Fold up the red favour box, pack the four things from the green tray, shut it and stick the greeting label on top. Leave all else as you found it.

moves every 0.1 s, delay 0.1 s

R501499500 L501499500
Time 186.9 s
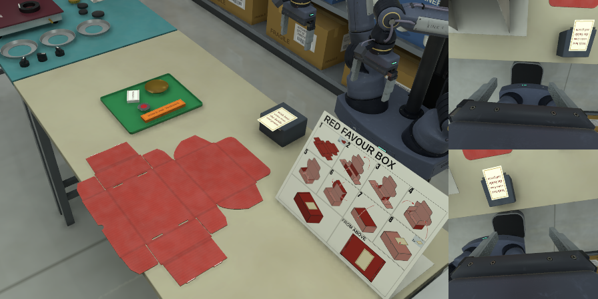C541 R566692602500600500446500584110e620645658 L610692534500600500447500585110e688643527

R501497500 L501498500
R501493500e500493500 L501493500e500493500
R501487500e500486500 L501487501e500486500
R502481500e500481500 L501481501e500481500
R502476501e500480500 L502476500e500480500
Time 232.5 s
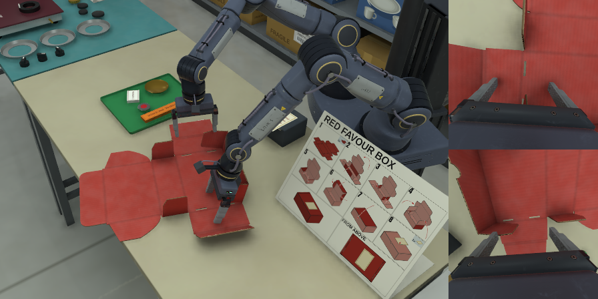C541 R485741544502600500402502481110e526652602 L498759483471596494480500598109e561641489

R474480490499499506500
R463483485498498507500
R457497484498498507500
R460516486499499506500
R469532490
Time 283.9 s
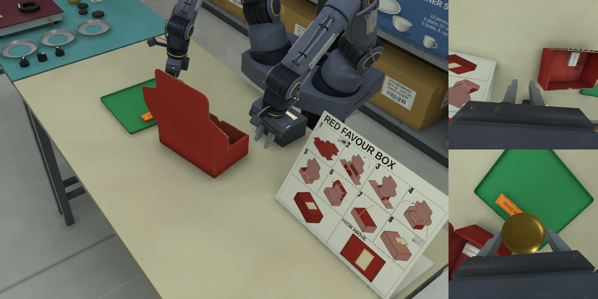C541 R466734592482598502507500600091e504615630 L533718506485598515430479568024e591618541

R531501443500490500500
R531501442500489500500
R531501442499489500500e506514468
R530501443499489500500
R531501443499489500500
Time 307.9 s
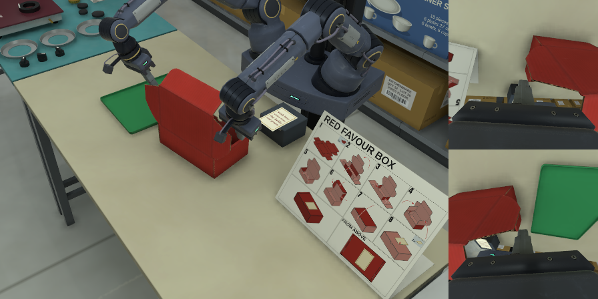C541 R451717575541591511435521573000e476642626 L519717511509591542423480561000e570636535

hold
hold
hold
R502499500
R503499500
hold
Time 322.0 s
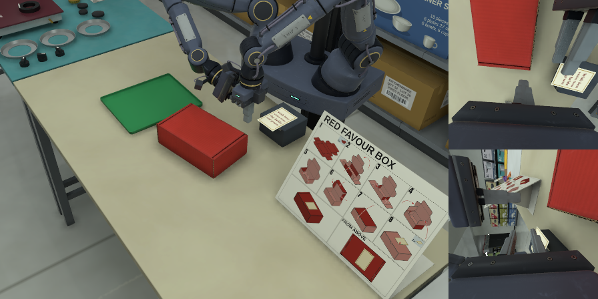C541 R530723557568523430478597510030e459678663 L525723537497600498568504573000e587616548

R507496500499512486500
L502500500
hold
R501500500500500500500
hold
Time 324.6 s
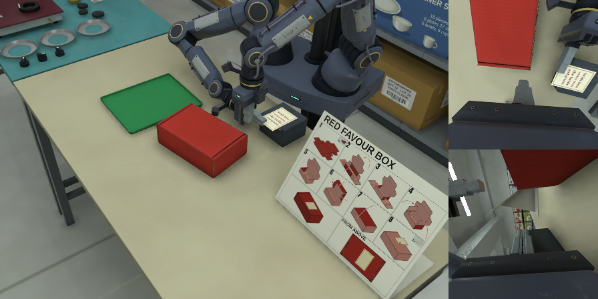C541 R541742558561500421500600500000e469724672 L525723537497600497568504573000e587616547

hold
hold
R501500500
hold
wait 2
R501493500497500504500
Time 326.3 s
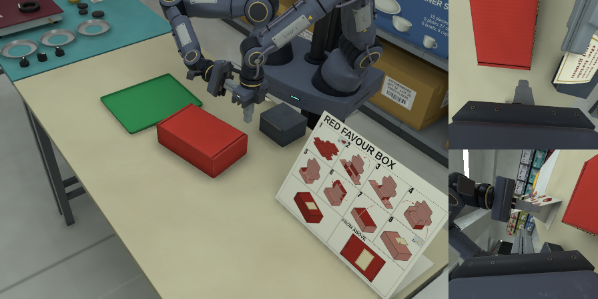C541 R515712560565499424470592474000e462693679 L525723537497600497568504573000e587616548

R446503484485494516500 L483500517
R451506480484494517500 L480500521
R455507480484494516500 L479499522
R474505488490496510500 L479499521
L480499520500500500500
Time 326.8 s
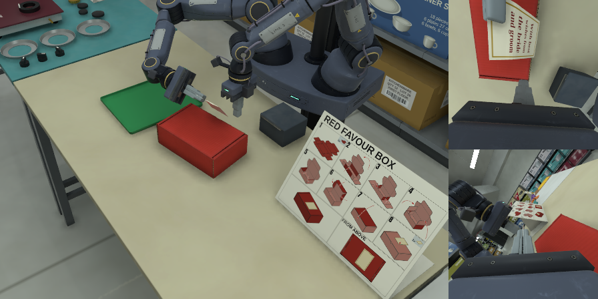C541 R487715551573500432451569447000e459696666 L514723546497600497568504573000e578618552

L489499513
L497500505
hold
hold
hold
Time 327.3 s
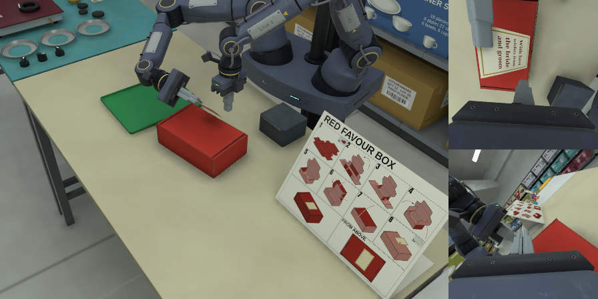C541 R487715551573500432450568446000e459696666 L510723551498600497568503573000e575619553

hold
hold
R501498499
hold
R502499500
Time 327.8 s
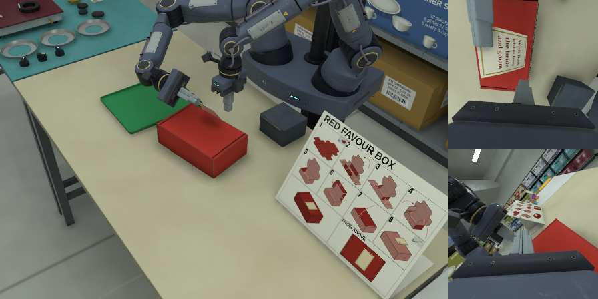C541 R486715551573500432450568446000e459696665 L510723551498600497568503573000e575619553

hold
hold
R502506500498500502500 L494504503
R502513499496500504500 L487510505
R497516496494500506500 L484514506
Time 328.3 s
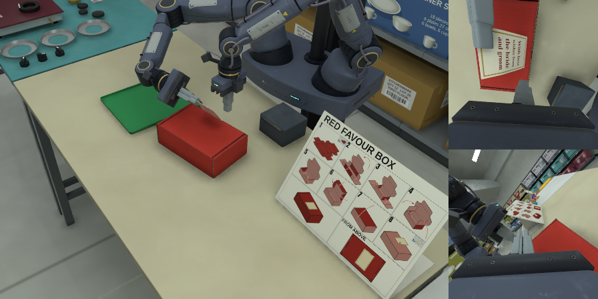C541 R487717551573500432449566445000e460699665 L508724552498600498568503573000e572621553

R494515493492500507500 L485515505
R494513492491500508500 L488516503
R496513493492500508500 L491517502
R500510497494500506500 L494519502
R504506502496500504500 L495520501
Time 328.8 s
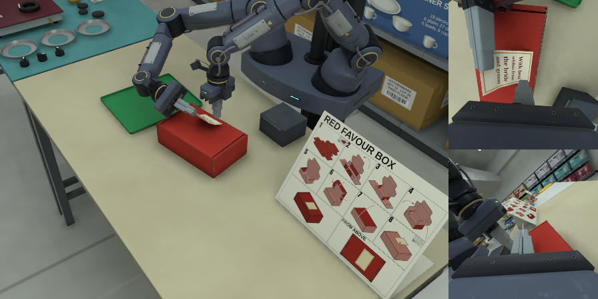C541 R484725547573500432441550436000e461706661 L500734554498600498568503573000e563627554

L498518500
R502500501499500501524 L500514499
L501509499
L502506500
L503505501
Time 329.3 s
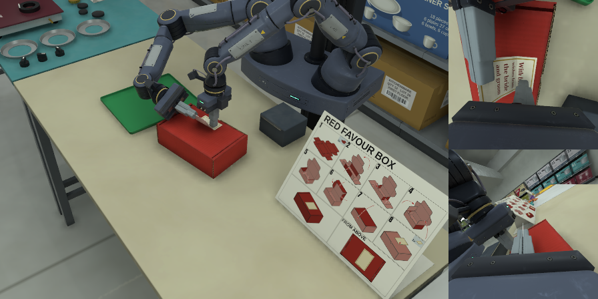C541 R484727548574500432440546435000e461707661 L499741553497600497568504573000e560631554

R498496497
R490497488501500499500
R480496478502500498500
R474493478504500496500
R472489486507500494500
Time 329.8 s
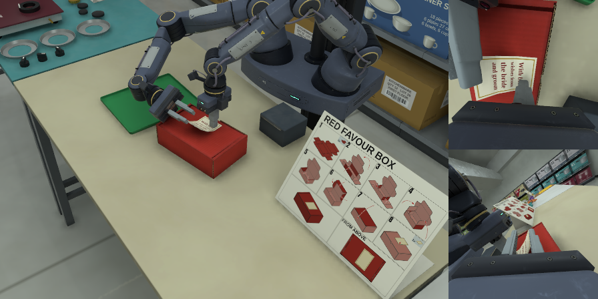C541 R478725542574500432441549436024e460705652 L499741553497600497568504573000e560631554

R473488503509501492500
R474487518510501491500
R474488526509500492500
R475488525509500492500e498491510
R487493515e500498507
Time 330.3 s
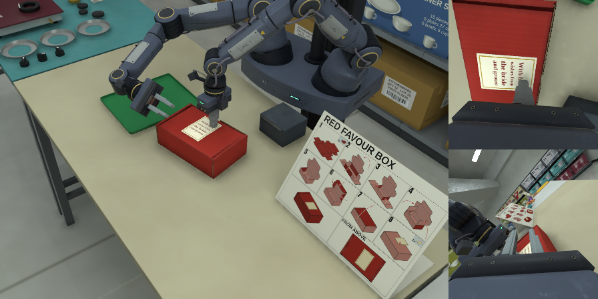C541 R462719548573500432450567446024e459699653 L499741553497600497568504573000e560631554

hold
R502498500
hold
R502499500500500500500
hold
L503499500500500499528
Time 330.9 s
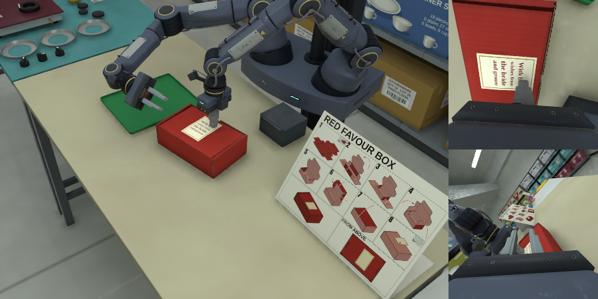C541 R460718551573500432452571448024e459699654 L499741553497600497568504573000e560631554

L503492500
L495489496
L482492490
R501499500 L473497486
L470498485
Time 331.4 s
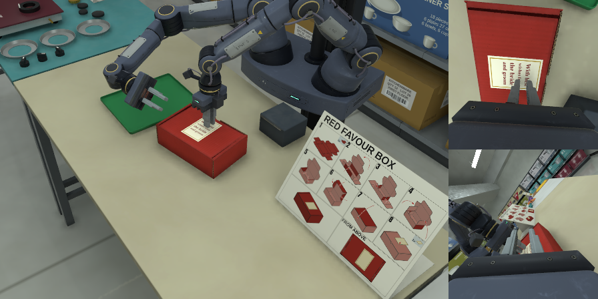C541 R460718551573500432452571448024e459699654 L492738550498600497568503573027e557634553

L477502488
L490510493
L498511497
L501505499
hold
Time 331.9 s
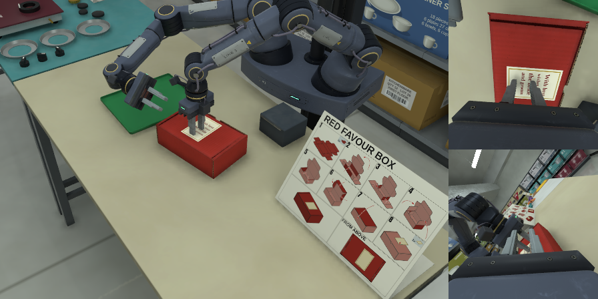C541 R460718551573500432452570448024e459699654 L485741547498600497568503573028e553640552

hold
R499494502500500500536 L503478499500500501532
R496487505 L506455499
R495483507 L516444500
R496484506 L528450500
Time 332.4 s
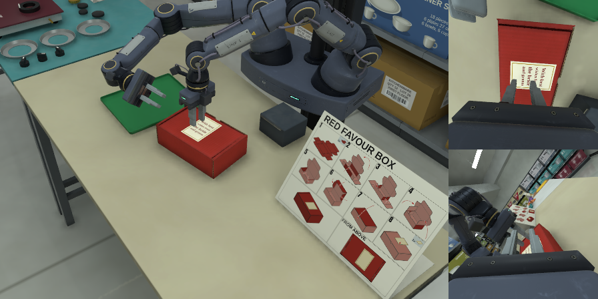C541 R458714552573500432452571448027e459696656 L488726546497600497568504573041e560631552

R496485505 L535453498
R495485506 L536458498
R495485506 L525474499500500499500
R495486506
R497492503 L502500500
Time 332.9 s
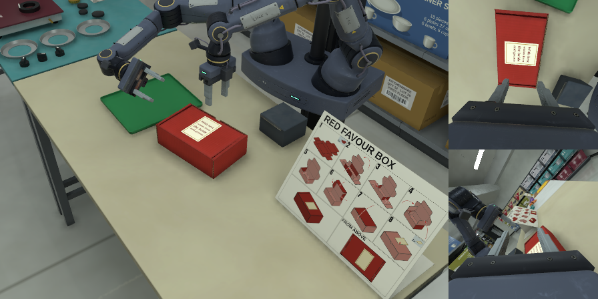C541 R455706555573500432452571448060e458692657 L501709545497600497568504573060e575619552

R500496501
R502498500
hold
hold
hold
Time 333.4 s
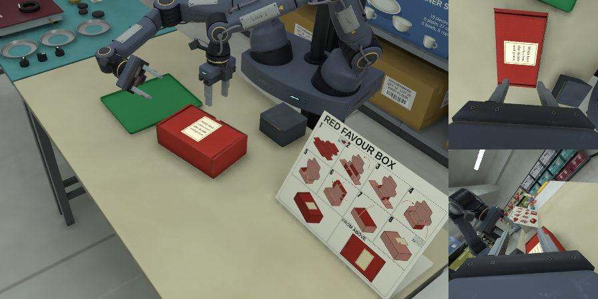C541 R454705556573500432452571448060e458691657 L501709545498600497568504573060e575620552

hold
hold
hold
hold
hold
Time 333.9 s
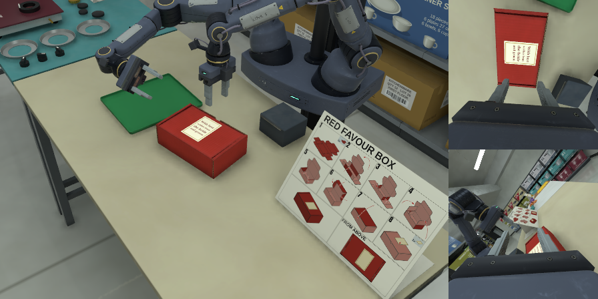C541 R454705556573500432452571448060e458691657 L501709545498600497568504573060e575620552

done
